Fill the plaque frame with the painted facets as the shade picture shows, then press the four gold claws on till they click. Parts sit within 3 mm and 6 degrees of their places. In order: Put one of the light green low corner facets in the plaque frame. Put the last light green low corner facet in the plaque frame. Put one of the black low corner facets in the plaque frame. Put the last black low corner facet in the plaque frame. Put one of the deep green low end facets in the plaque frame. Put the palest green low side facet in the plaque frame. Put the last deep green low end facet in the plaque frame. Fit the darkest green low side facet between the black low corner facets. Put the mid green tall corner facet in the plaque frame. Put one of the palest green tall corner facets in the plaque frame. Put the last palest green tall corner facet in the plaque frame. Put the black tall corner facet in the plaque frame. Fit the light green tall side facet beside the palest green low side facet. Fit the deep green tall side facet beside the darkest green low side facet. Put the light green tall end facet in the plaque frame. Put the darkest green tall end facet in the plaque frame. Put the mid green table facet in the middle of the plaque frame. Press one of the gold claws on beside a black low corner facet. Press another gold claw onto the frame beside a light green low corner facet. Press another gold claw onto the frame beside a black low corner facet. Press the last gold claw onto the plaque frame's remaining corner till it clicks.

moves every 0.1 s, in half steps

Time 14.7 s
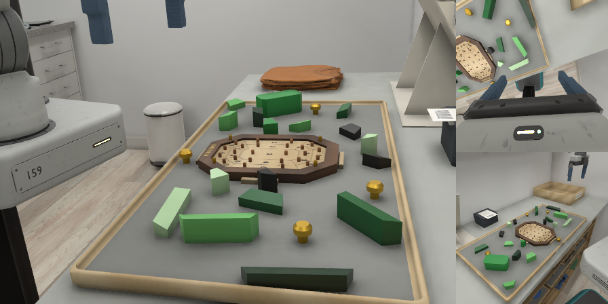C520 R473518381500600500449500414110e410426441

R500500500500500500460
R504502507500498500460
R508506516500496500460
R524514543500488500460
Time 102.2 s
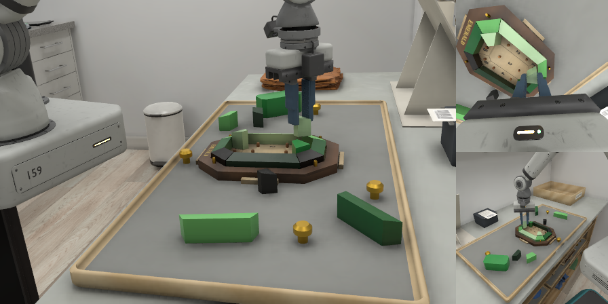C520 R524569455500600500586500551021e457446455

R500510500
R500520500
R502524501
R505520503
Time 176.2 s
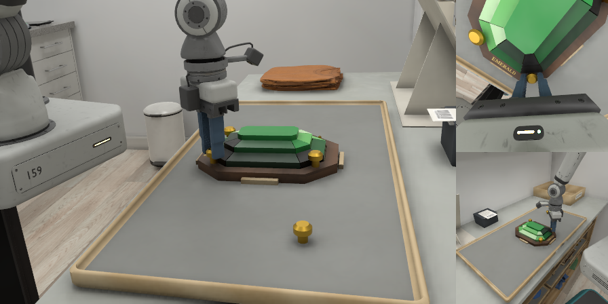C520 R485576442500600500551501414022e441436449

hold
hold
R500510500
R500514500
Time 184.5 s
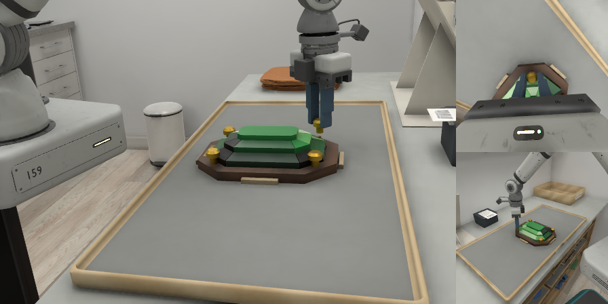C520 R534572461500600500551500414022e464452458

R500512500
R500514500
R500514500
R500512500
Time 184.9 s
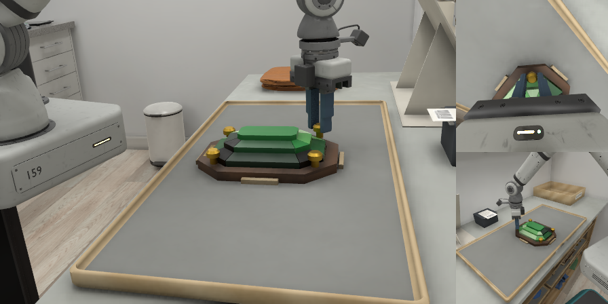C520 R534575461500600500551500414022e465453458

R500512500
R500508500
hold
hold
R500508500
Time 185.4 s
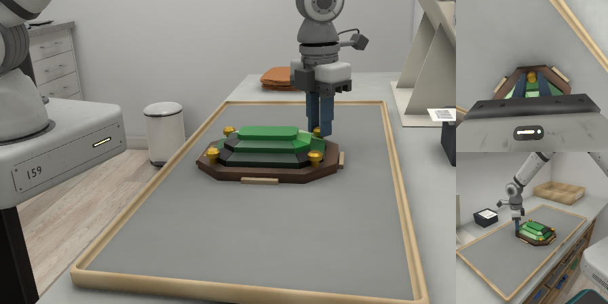C520 R534576461500600500551500414022e466454458

R500514500
R500516500
R500518500
R500518500
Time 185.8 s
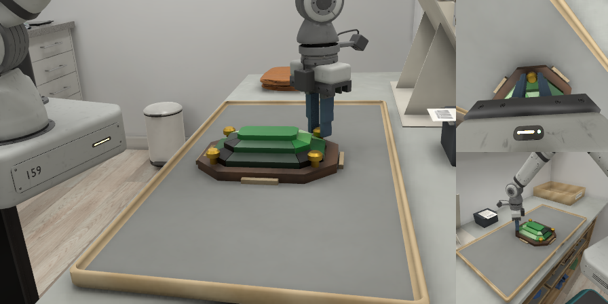C520 R534577461500600500551500414022e466454458

R500516500
R500510500
R500502500
R500498500
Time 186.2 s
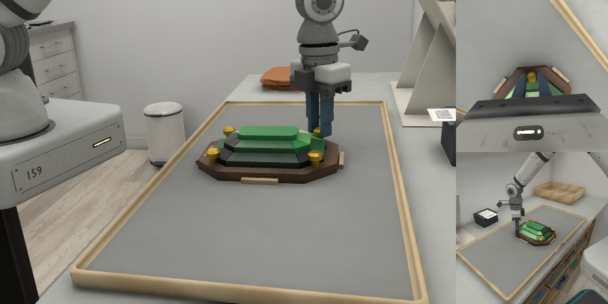C520 R534577461500600500551500414022e466454458

R500496500
hold
hold
R500496500500500500510
hold
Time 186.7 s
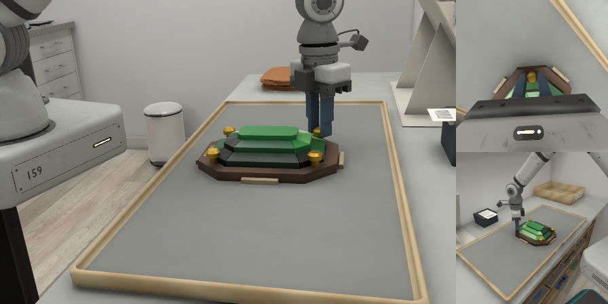C520 R534576461500600500551500414028e466454458

hold
hold
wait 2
R500486500
R500468500
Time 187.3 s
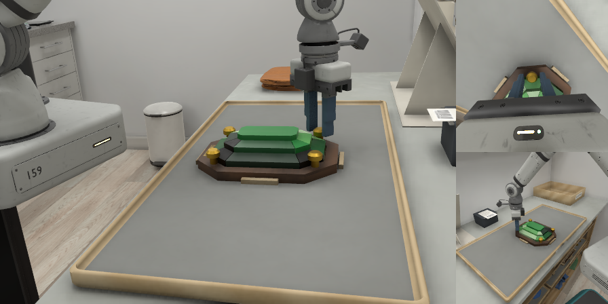C520 R534576461500600500551500414032e465454458

R500446500
R496432499
R487416499
R473406499
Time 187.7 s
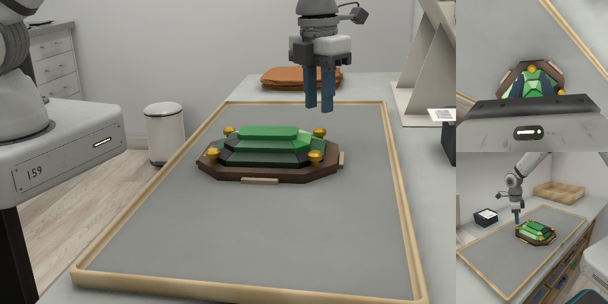C520 R533565461500600500551500414032e459447458

R454406500
R438416500
R430434500
R430450500
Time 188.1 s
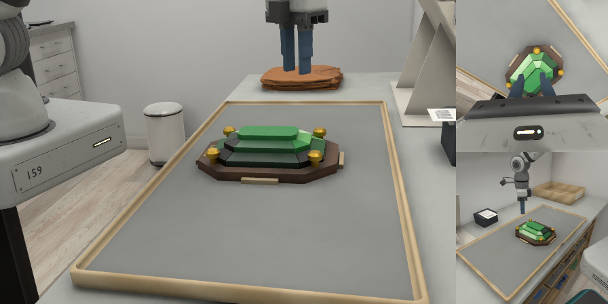C520 R524547460501600500551500414032e443437458

R440468499
R454482500
R475492500
hold
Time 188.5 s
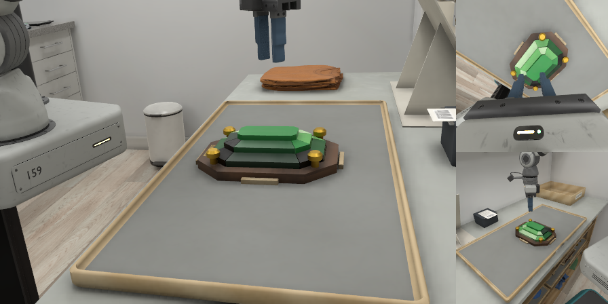C520 R512541460501600500551500414032e434432457

R500500500
hold
hold
hold
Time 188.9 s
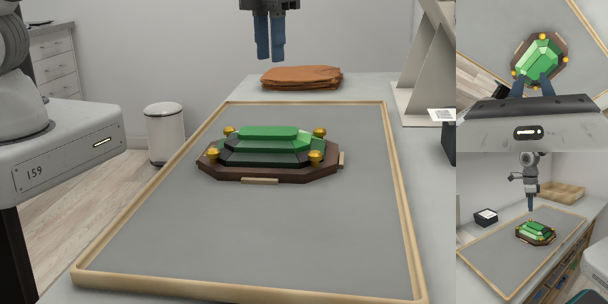C520 R512541460500600500551500414032e434432457

hold
hold
hold
hold
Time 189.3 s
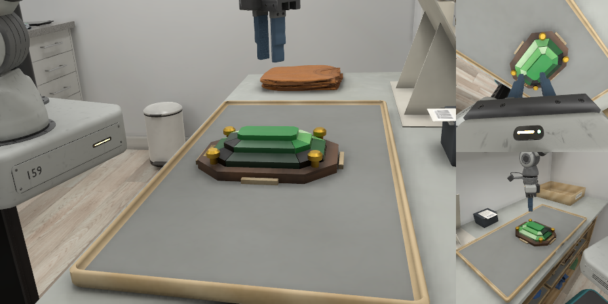C520 R512541460500600500551500414032e434432457

hold
hold
hold
hold
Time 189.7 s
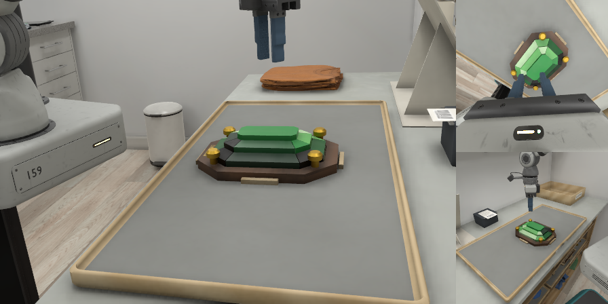C520 R512541460500600500551500414032e434432457

done
